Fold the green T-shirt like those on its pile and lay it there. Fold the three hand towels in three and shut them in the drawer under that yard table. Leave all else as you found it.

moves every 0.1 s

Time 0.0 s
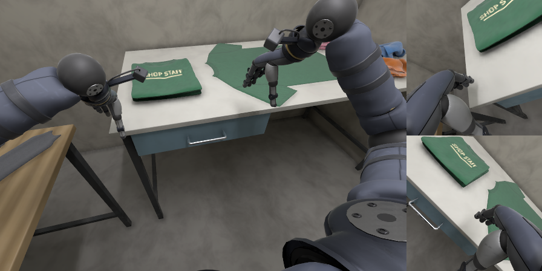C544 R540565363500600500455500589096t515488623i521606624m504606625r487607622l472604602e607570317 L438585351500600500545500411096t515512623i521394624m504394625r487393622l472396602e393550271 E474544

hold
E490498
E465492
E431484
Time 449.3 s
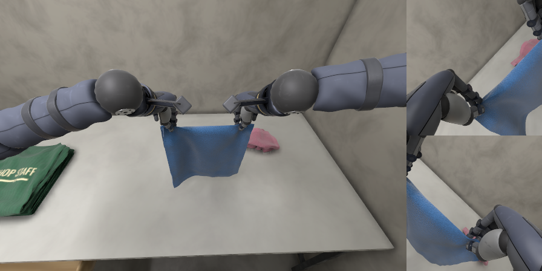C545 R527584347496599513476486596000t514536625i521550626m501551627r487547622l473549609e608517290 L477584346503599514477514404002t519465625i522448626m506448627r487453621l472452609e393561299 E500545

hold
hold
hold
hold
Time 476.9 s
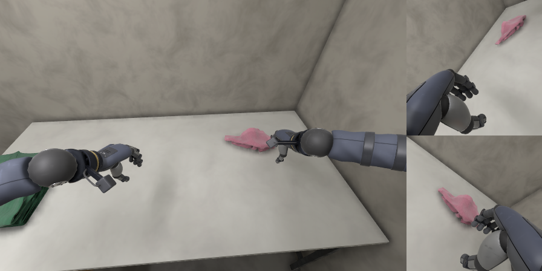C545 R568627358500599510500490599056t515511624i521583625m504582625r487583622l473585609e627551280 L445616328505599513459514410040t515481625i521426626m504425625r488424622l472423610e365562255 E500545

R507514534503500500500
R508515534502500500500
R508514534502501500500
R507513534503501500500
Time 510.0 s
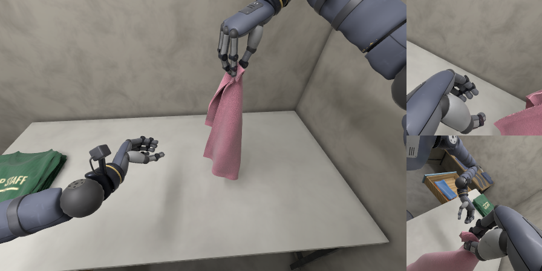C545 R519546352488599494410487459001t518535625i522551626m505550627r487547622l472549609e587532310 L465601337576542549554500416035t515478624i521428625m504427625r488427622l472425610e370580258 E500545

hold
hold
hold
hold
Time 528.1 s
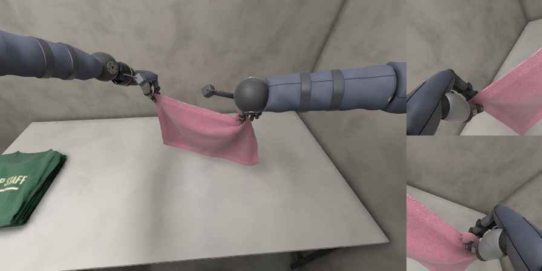C545 R533592364507598520530479593001t515535625i523550626m505552627r487547622l472549609e597532305 L454592393509598519454521414000t517462625i522447626m508450627r488453622l472451609e408516299 E500545

hold
hold
hold
hold
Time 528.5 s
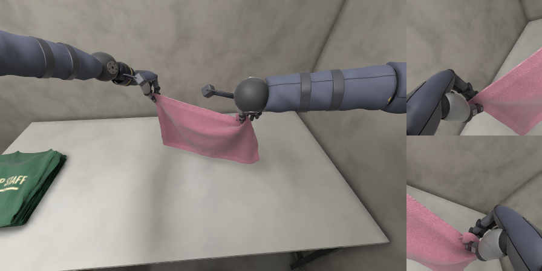C545 R533592364507598520530479593001t515535625i523550626m505552627r487547622l472549609e597532305 L454592393509598519454521414000t517462625i522447626m508450627r488453622l472451609e408516299 E500545

hold
hold
hold
hold
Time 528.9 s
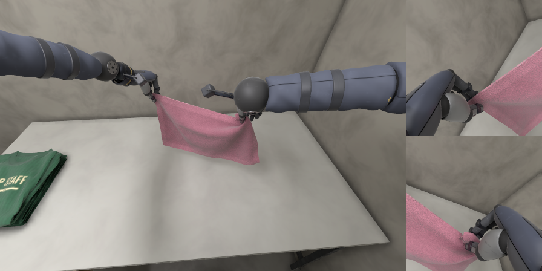C545 R533592364507598520530479593001t515535625i523550626m505552627r487547622l472549609e597532305 L454592393509598519454521414000t517462625i522447626m508450627r488453622l472451609e408516299 E500545

hold
hold
hold
hold
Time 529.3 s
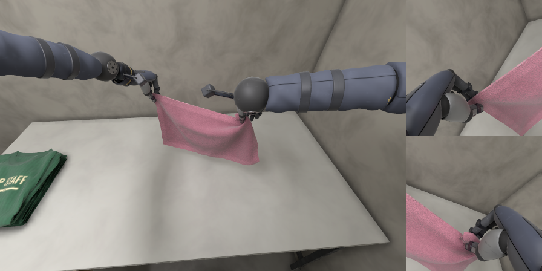C545 R533592364507598520530479593001t515535625i523550626m505552627r487547622l472549609e597532305 L454592393509598519454521414000t517462625i522447626m508450627r488453622l472451609e408516299 E500545

hold
hold
hold
hold
hold
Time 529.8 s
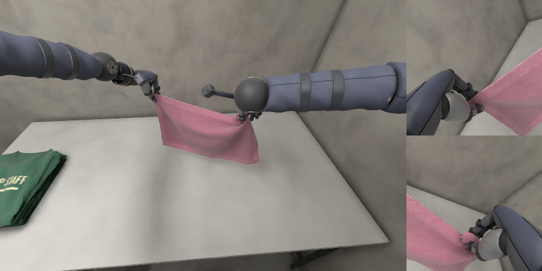C545 R533592364507598520530479593001t515535625i523550626m505552627r487547622l472549609e597532305 L454592393509598519454521414000t517462625i522447626m508450627r488453622l472451609e408516299 E500545

hold
hold
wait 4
R501503501 L501502502500501500500
R501508503500501500500 L501505504501502499500
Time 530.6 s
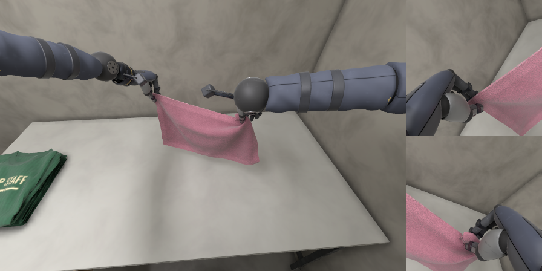C545 R533592365507598520530479593001t515535625i523550626m505552627r487547622l472549609e597532305 L454592394509598519453521414000t517462625i522447626m508450627r488453622l472451609e408517299 E500545

R502514505 L502510505501503499500
R502517506500501500500 L502512506501504499500
R502520506500502500500 L501514506502506498500
R502523504500502500500e496510505 L500516504503506498500
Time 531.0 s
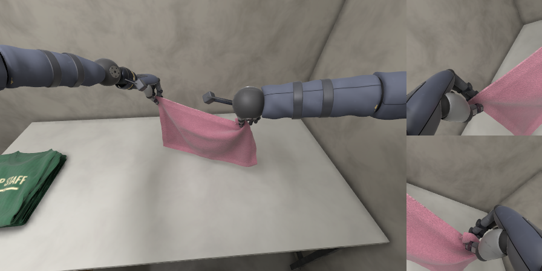C545 R534599367507598519533479592001t515535625i523550626m505552627r487547622l472549609e596537307 L455597396513597520448524418000t517461625i522447626m508450627r488453622l472451609e404526301 E500545

R501524501500502500500e495511505 L499516501502505498500
R500523499e497512504 L499515500502504499500
R500524497500501500500e496512504 L499515498502504499500
R499523497500502500500e496510504 L499513497502503499500
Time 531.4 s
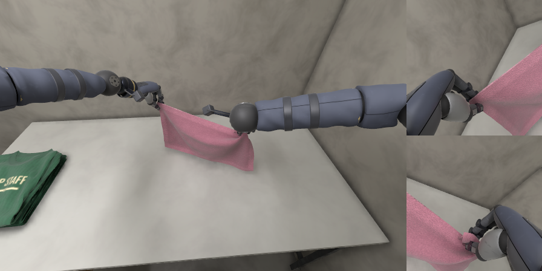C545 R534610367507598519535479592001t515535625i523550626m505552627r487547622l472549609e594542309 L455604396516596522443527422000t517461625i522447626m508450627r488453622l472451609e400536302 E500545

R499524496500502500500 L498514495501503499500
R498523495 L498515494501503499500
R498523493500501500500 L497517493501503499500
R498522492500502500500 L496517493
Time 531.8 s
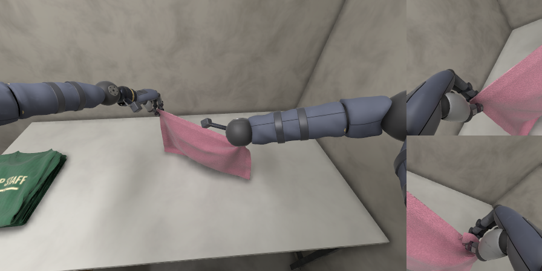C545 R533621365508598519537479591001t515535625i523550626m505552627r487547622l472549609e592548311 L454611394518596523440529425000t517461625i522447626m508451627r488453622l472451609e396543301 E500545

R497521490500502500500e493510504 L495518490500501499500
R496520488499502500500 L495518487500501500500
R495518486499502500500 L494518485
R495517485499502500500 L493517484499501500500
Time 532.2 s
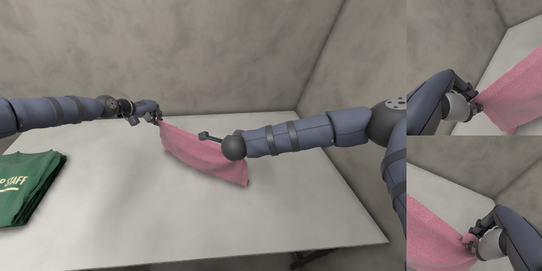C545 R532630360508598518540480590001t515535625i523550626m505552627r487547622l472549609e589553312 L452620389518596523439529426000t517460625i522446626m508451627r488453622l472451609e392547298 E500545

R495515485499502500500 L494516483
R494513485499502500500 L493516483
R494513484499502501500 L493515483
R494513484500502500500e492507503 L493515483
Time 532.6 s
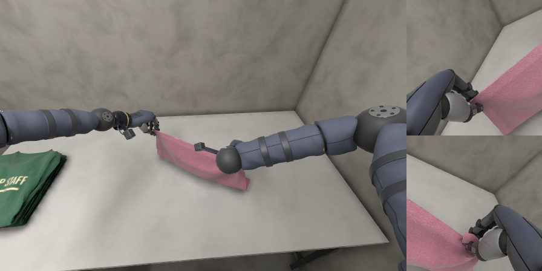C545 R529636353508598517543481589001t515535625i523550626m505552627r487547622l472549609e587558313 L449627381519596522439529426000t517460625i522446626m508451627r488453622l472451609e388550295 E500545

R494513484500502500500 L494515482499501501500
R494512484499502500500 L493515482
R494512484499502500500 L493515483
R494512484499502500500 L493516483
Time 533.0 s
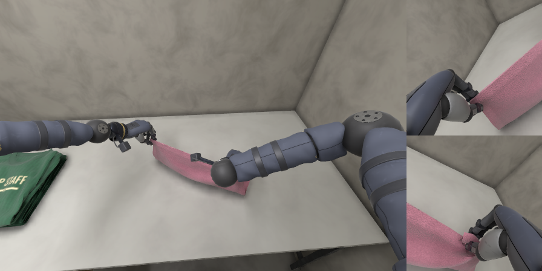C545 R526641346508598516545482587001t515535625i523550626m505552627r487547622l472549609e583562314 L447633373518596521438528426000t517460625i522446626m508451627r488453622l472451609e384551291 E500545

R494513485 L494515483
R495514485499501500500 L494515483499500501500
R495514485499502501500 L494517483499499501500
R495514485e491512500 L494516484499499501500
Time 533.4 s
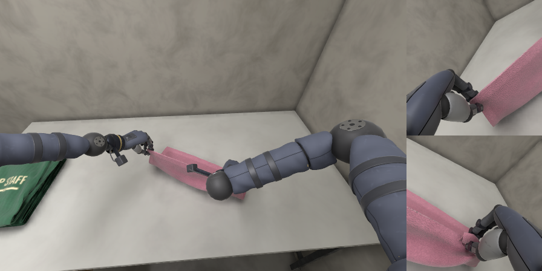C545 R524647339508599515548483586001t515535625i523550626m505552627r487547622l472549609e580568314 L444640366517596521438527426000t517460625i522447626m508451627r488453622l472451609e382554288 E500545

R494514485500502500500e490510501 L494517484499499501500
R494513485499502500500 L493516484499499501500
R494513485 L493517483498499501500
R494513485499501500500 L494516483498498501500
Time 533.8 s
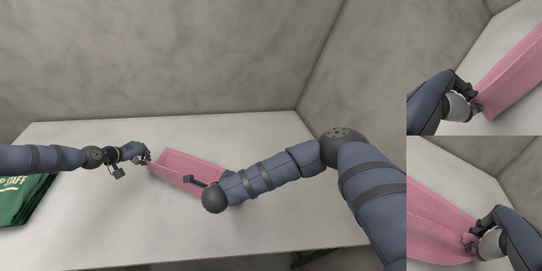C545 R522653332508599514549484585001t515535625i523550626m505552627r487547622l472549609e576573314 L441648359515597519439524424000t517460625i522447626m508451627r488453622l472451609e380555286 E500545

R494513484499502501500 L495515483
R494512484 L494515484499499501500
R494511484500501500500e490510499 L493516483499499501500
R494511484499502500500 L493515482499499501500
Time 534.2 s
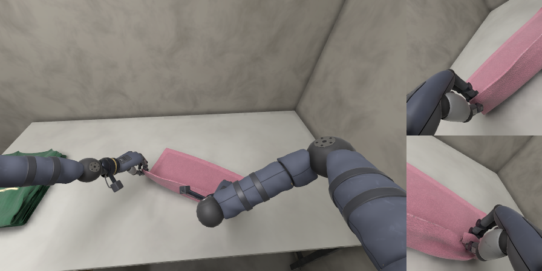C545 R519659325508599513551485584001t515535625i523550626m505552627r487547622l472549609e572579313 L438655351514597518441522423000t517461625i522447626m508451627r488453622l472451609e378558283 E500545

R494510483 L493514482498498501500
R494509483499502501500 L493514482497497501500
R494508483499502501500 L493513481497497502500e496502494
R493507483498501501500 L493512481497496502500e496502494
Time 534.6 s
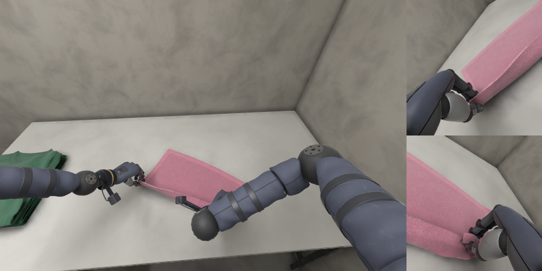C545 R516663318507599511554487583001t515535625i523550626m505552627r487547622l472549609e568585311 L435661343511598515443518420000t517461625i522447626m508451627r488453622l472451609e376559281 E500545

R493506483498501501500 L494510482498496502500e497503495
R494506485 L494509484498497502500e497503495
R496504489499501500500 L496507488498498501500e497503495
R497503491499501500500 L497505491498499501500e498503496
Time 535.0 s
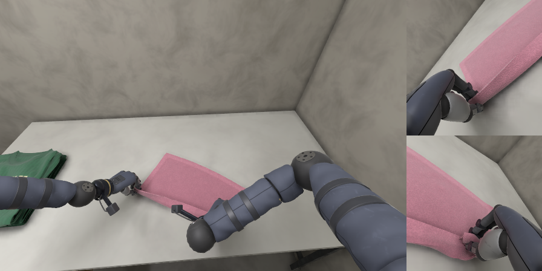C545 R514665312506599509555489583001t515535625i523550626m505552627r487547622l472549609e565589310 L433665336508599512447515416000t517461625i522447626m507451627r488453622l472451609e375560278 E500545

L498503495499499501500e499501498
Le501501501
hold
hold
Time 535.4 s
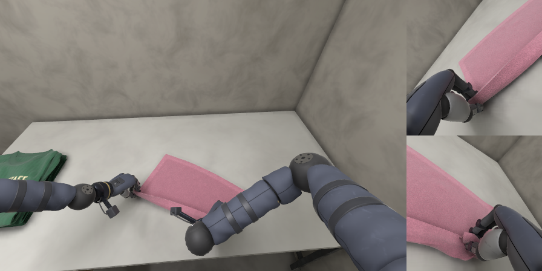C545 R513666310506599508556489582001t515535625i523550626m505552627r487547622l472549609e565590310 L432666334507599511448513416000t517461625i522447626m507451627r488453622l472451609e375561278 E500545

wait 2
L500499500
Rt504534484m499488493r500501500
R500500499500500501500t503522491i498492497m499497496r500508501l498507501
R500500498499499501500t501498498i499513501m499513499r499523502l498518502
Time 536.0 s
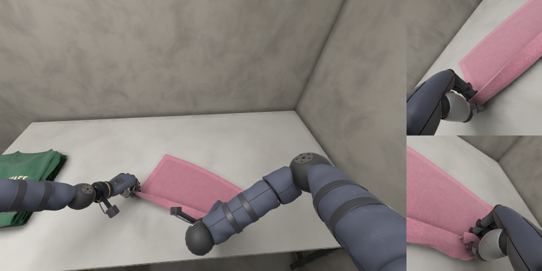C545 R513666310506599508556490582001t514535625i522551626m502552627r487548622l472550610e565590310 L432666335507599511448513416000t517461625i522447626m507451627r488453622l472451609e375560278 E500545

R499500497498499501500t501481500i499525500m501524499r499527501l500530500
R499500497498498502500t501476500i499524499m501521499r500525500l502524499e506503498
R499500497498498502500r501512498e510506496
R499499497497498502500t500492500i499509499m501507499r501506498l502506499
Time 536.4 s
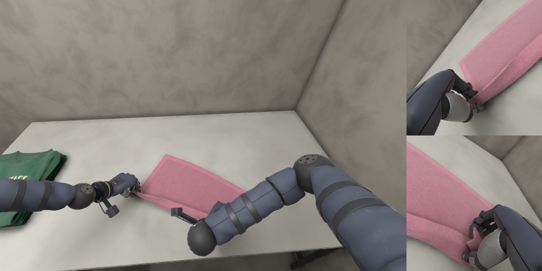C545 R513666309503600506554494584045t515515624i521576626m504575625r487578623l472579610e568591309 L432666335507599511448513416000t517461625i522447626m507451627r488453622l472451609e375560278 E500545

R499499497497498502500t500499500i500504500m500504500r501502499
R499499497497497502500
R499499496497497502500
R499499496497498502500
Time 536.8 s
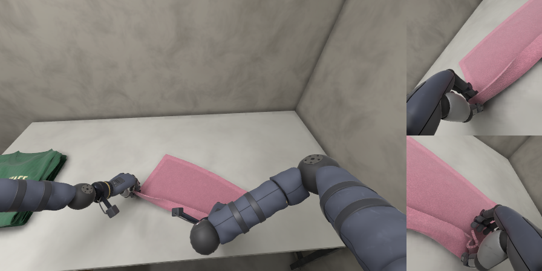C545 R512665307500600501551499586050t515514624i521580625m504579625r488580622l473582609e570590309 L432666335507599511448513416000t517461625i522447626m507451627r488453622l472451609e375560278 E500545

R499500496497498502500
R499499497497498502500
R499499498497498502500
R499499498498498501500
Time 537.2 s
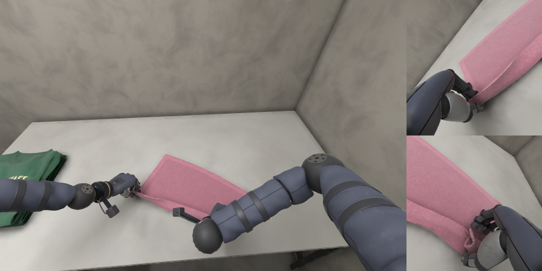C545 R511665306497600496548505588050t515514624i521580625m504579625r488580622l473582609e572589309 L432666335507599511448513416000t517461625i522447626m507451627r488453622l472451609e375560278 E500545

R500499498498498501500
R499499498
R499500497498499501500
R498500495497497501500
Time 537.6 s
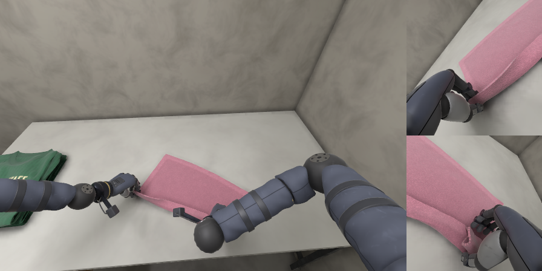C545 R511665304496600493546508589050t515514624i521580625m504579625r488580622l473582609e573589309 L432666335507599511448513416000t517461625i522447626m507451627r488453622l472451609e375560278 E500545

R497500492496496502500
R496500490495495503500
R496500488493494503500
R496500487493493503500
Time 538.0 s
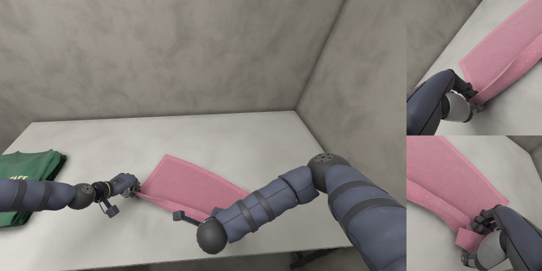C545 R509665300493599485538517591050t515514624i521580625m504579625r488580622l473582609e575589309 L432666335507599511448513416000t517461625i522447626m507451627r488453622l472451609e375560278 E500545

R495500487494494502500
R494500485495495501500
R494500484496495501500
R494501485497496502500
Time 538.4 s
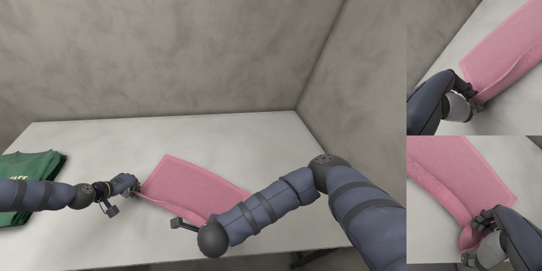C545 R507665293492597477530525592050t515514624i521580625m504579625r488580622l473582609e575589308 L432666335507599511448513416000t517461625i522447626m507451627r488453622l472451609e375560278 E500545

R494501485497496502500
R494500485496495501500e494501501
R494497486496495500500e494498503
R495494488498495501500e495498502
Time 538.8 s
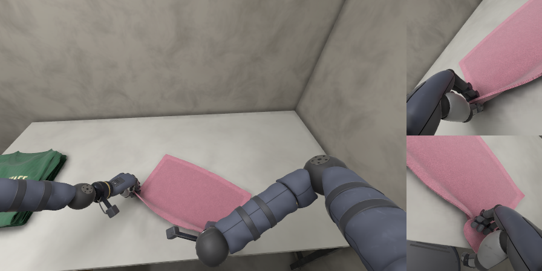C545 R504664286493595471523530593050t515514624i521580626m504579625r488580622l473582609e573590308 L432666335507599511448513416000t517461625i522447626m507451627r488453622l472451609e375560278 E500545

R496490490499496501500
R498486493499497500500
R499484496500497500500
R499483498501496500500
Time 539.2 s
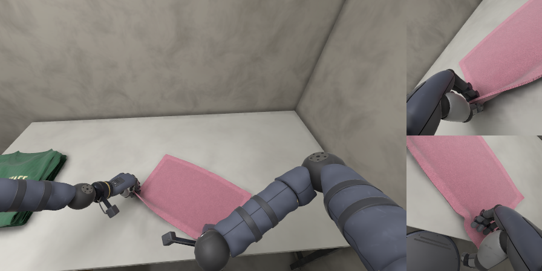C545 R503659283493595470517531594050t515514624i521580626m504579625r488580622l473582609e572588310 L432666335507599511448513416000t517461625i522447626m507451627r488453622l472451609e375560278 E500545

R500483500501496499500e498488506
R501483501501496500500e496482508
R502484501502496500500e498482508
R504484501502496500500e501486505
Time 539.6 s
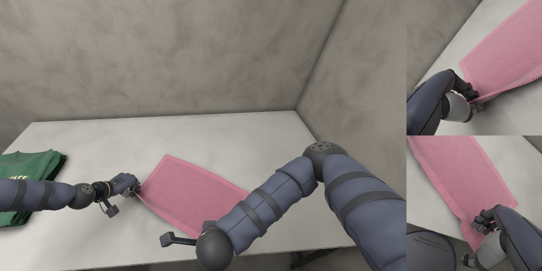C545 R504651283496596472512529595050t515514624i521580626m504579625r488580622l473582609e571582312 L432666335507599511448513416000t517461625i522447626m507451627r488453622l472451609e375560278 E500545

R505484501502496500500
R505484502501496499500
R506485503501496499500
R506486504501496500500
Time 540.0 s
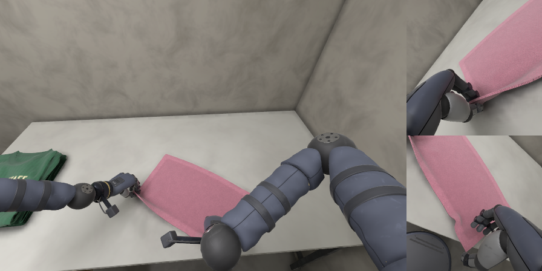C545 R506644284498597474506526596050t515514624i521580626m504579625r488580622l473582609e573576314 L432666335507599511448513416000t517461625i522447626m507451627r488453622l472451609e375560278 E500545

R506486504501497500500
R506488504501497500500
R505492503
R503495502501499500500
